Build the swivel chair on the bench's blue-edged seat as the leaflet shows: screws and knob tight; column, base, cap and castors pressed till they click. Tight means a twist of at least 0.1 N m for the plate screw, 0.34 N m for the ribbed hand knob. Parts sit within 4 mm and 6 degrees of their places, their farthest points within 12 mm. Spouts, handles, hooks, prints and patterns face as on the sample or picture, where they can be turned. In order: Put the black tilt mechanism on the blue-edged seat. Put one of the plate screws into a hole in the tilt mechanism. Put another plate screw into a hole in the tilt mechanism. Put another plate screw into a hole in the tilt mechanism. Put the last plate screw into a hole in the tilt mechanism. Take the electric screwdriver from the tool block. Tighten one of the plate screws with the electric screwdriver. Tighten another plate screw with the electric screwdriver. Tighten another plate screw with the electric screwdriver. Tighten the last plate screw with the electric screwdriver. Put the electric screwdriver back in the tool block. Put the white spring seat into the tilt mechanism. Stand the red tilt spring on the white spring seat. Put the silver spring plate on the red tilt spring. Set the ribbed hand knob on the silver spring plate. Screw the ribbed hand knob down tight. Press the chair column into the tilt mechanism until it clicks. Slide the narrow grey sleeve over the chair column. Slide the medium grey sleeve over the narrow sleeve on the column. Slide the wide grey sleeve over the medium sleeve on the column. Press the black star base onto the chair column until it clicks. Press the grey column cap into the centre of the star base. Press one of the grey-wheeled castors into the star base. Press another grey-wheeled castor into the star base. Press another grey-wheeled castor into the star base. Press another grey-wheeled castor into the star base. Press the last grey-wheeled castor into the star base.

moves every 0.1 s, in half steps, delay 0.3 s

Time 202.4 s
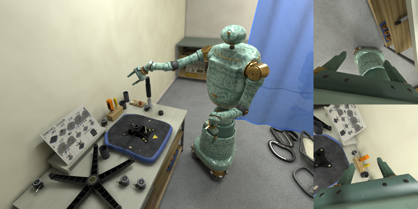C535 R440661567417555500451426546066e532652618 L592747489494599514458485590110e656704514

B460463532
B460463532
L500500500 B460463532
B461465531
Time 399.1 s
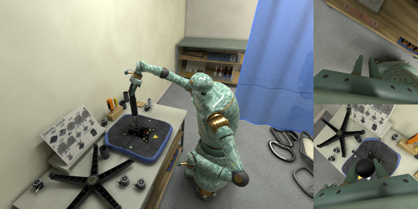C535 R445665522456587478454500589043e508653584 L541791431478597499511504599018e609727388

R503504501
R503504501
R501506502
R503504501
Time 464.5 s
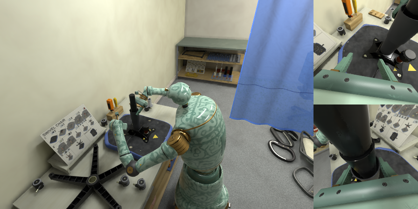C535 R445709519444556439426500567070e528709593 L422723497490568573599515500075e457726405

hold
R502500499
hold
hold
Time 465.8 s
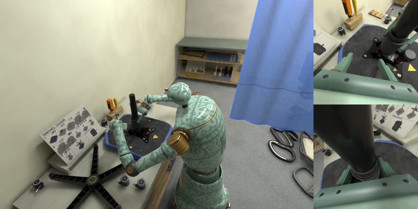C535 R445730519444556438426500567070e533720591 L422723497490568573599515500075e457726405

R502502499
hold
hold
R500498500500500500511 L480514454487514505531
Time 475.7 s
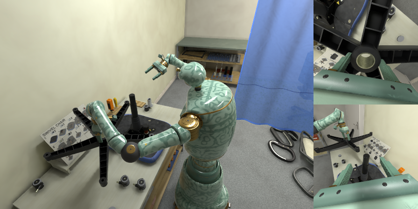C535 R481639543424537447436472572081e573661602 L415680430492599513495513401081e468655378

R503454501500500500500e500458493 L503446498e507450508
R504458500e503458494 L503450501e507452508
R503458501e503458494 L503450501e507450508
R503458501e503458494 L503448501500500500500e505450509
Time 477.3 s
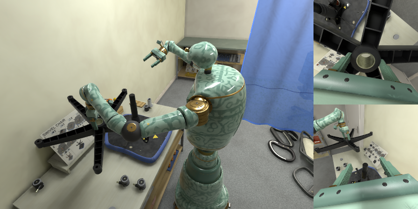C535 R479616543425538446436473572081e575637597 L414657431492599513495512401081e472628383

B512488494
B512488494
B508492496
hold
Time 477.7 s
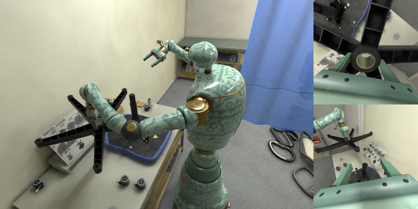C535 R479615544424538447436473572081e575637599 L413657432492599513494513401081e471628385

hold
hold
hold
hold
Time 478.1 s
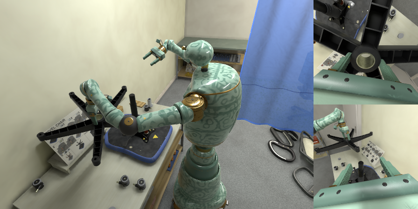C535 R478616552424537447437473573081e575637604 L411657441493599513493512401081e468628391

hold
hold
hold
hold
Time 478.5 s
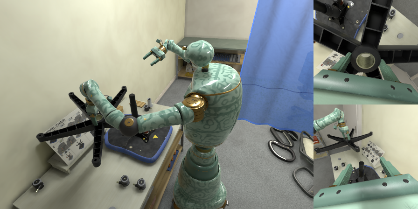C535 R478616551424538448437473573081e575637604 L411657440493599513493512401081e468628391

L506490506500502500500
L522486526498516501500
L539480551497530502500
L547478568497538502500
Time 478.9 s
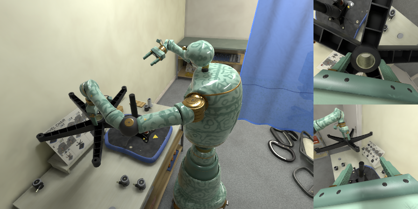C535 R478615551424538448437473573081e575637604 L411657440493599513493512401081e468628391

L548480569497538502500
L547480568498536501500
L546478566498536501500
L546478566497536502500
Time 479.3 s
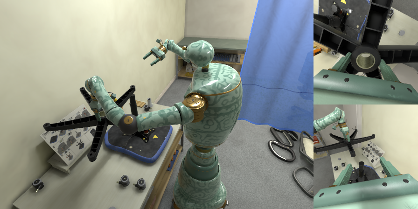C535 R478615551424537448437473573081e575637604 L417655449494599511475510404081e467628394

L547480568497536502500
L546480566497536502500
L546480566496536500500
L546480566496536500500e498478552
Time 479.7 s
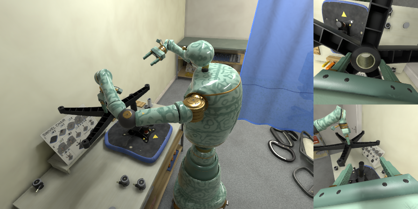C535 R478615551424538448437473573081e575637604 L426653463497599509448507415081e465626403

L546480566498534501500e501478548
L545480564498534501500e503482552
L545478564497536502500e506482557
L545480564497536502500e508474560
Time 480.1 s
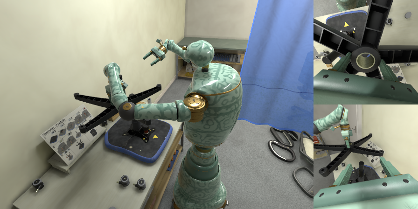C535 R478615551424538448437473573081e575637604 L435651478499600506427504432081e464623414

L546480566497534502500e512472556
L544480563497534502500e513472562
L540482556497530502500
L525484534498518501500
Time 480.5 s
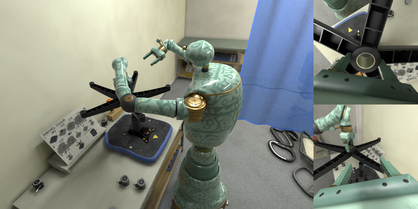C535 R478615551424537448437473573081e575636604 L444648492500600504411501455081e465620426

L511488510
hold
hold
hold
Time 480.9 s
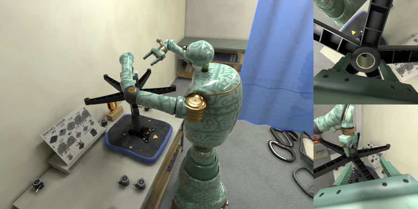C535 R479616551424537448437473573081e575637604 L452647504500600501403500476081e467616437

hold
L497492527
L488494555
L488496570
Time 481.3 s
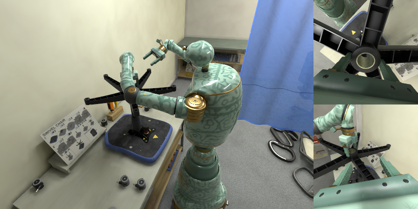C535 R478615551424537448437473573081e575637604 L451647504500600501403500475081e467616437

L488498567
L491502556
L494508541
L498514520
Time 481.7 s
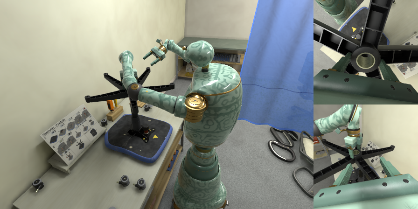C535 R478616551424538448437473573081e575637604 L449647513500600501403501476081e471616448

L501514506
L502504499
hold
L503490498
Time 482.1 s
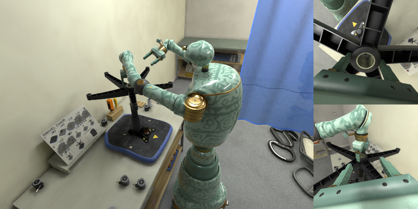C535 R479615551424537448437473573081e575637604 L447651523500600502403500475081e478617460

hold
hold
L502494496
L502498496
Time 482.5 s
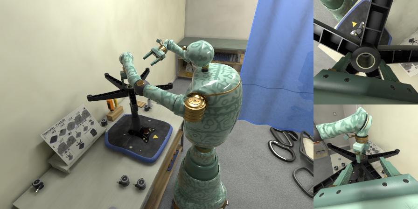C535 R478615551424537447437473573081e575637604 L447653523500600501403500475081e478618460

L502500496500502500500
L503500498
L503500498
L503500498
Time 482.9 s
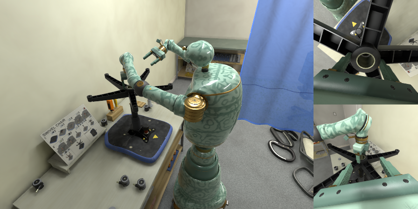C535 R478615551424537447437473573081e575637604 L447654522500600501403500475081e477619459

L502500499
L502500499
hold
hold
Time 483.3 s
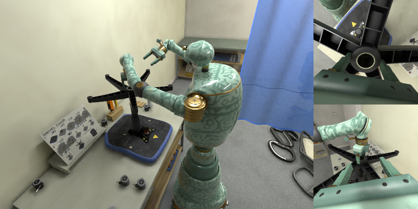C535 R479615551424537448437473573081e575637604 L447656522500600501403500476081e477621459

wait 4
L503490498
hold
hold
L502508499
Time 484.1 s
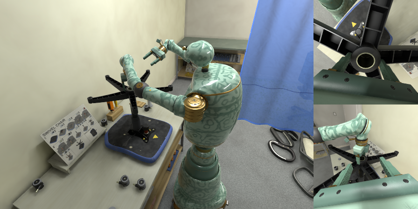C535 R478615551424537447437473573081e575637604 L447657522500600501403500476081e477621459

L502526499
L503536498
L501536497
L501534497
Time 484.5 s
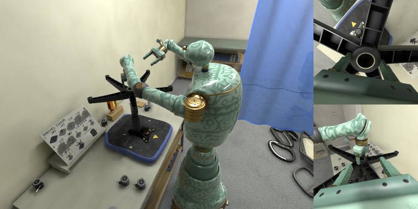C535 R479615551424537447437473573081e575637604 L447658522500600501403500476081e476622458

L503530498
L503524498
L503518498
L502506499
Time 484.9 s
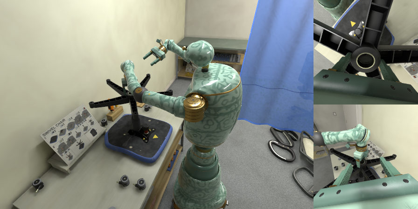C535 R479615551424537448437473573081e575637604 L447667522500600501403500476081e475629457

hold
hold
L503494498
L503498498
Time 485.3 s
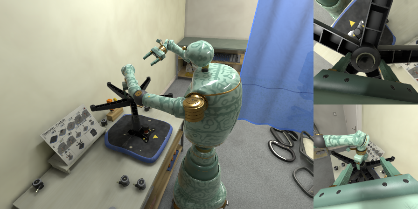C535 R478615551424537448437473573081e575637604 L447673522500600501403500476081e475633456

L501502497
L502506499
L502510499
L502516499
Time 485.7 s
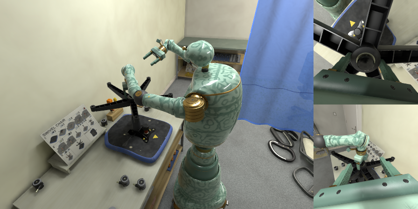C535 R479615551424537447437473573081e575637604 L447674522500600501403500476081e475633456

L502520499
L502524499
hold
hold
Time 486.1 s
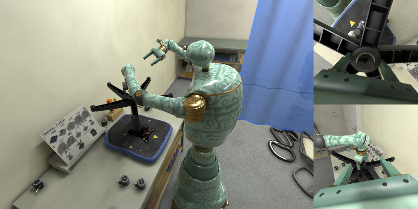C535 R479615551424537448437473573081e575637604 L447674522500600501403500476081e475633456

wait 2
L501518497
L501520497500500500510
L502520499500500500509
hold
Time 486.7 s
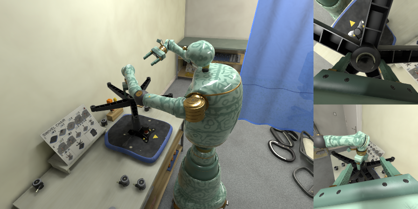C535 R479615551424537448437473573081e575637604 L447674522500600501403500476081e476633457

L502520499
L502514499
L502492499
L500464493498498501500
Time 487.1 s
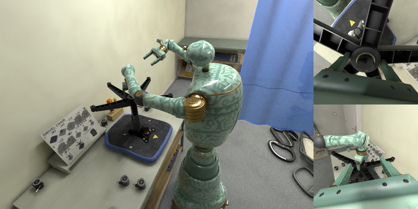C535 R479615551424537448437473573081e575637604 L447674522500600502403500476090e475633456

L487438470500488500500
L471438443502476496500
L452468414504466495500
L440502401504460495479
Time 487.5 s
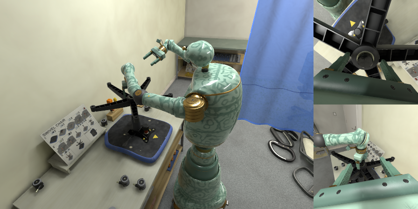C535 R479615551424537447437473573081e575637604 L447669521500600502403500474090e475632456

L438528397502456496500
L440542401502454499500
L439558408501450502500
L442570416502444503500
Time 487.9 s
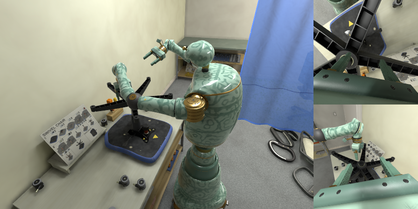C535 R479615551424537447437473573081e575637604 L436664503502600505413504450070e468629441

L443584427505438504500
L447590434507432508500
L454594437508426509500
L462594439512422512500
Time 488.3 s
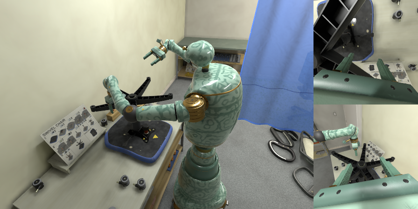C535 R479615551424537447437473573081e575637604 L423678484498600506439504421069e465637424

L473590442514420512500
L481586439514420512500
L489578437517420513500
L495574436519422512500e528532433
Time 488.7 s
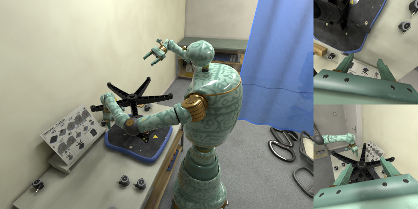C535 R479615551424537447437473573081e575637604 L414698471487599509490508401069e467648412

L500568433520422511500
L503564431523422512500
L504560428525422511500
L506554427525422511500
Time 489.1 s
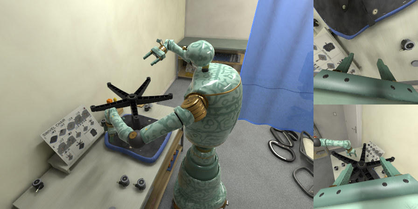C535 R479615551424537447437473573081e575637604 L412715457472596509545522413069e472657398

L508552423526422513500
L510550422529422513500
L512548421529422513500
L514546420530424512500
